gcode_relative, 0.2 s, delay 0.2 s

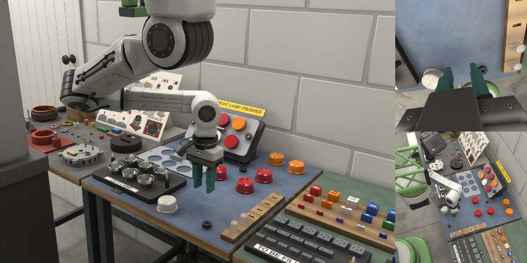R 519 70 90, 0 0 -100, 1 -100 0, 34. Base. Camera -261 -526 613, 73 58 -35, 63 -78 2

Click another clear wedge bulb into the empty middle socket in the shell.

G91 G1 X2.6 Y-42.2 Z-3.2
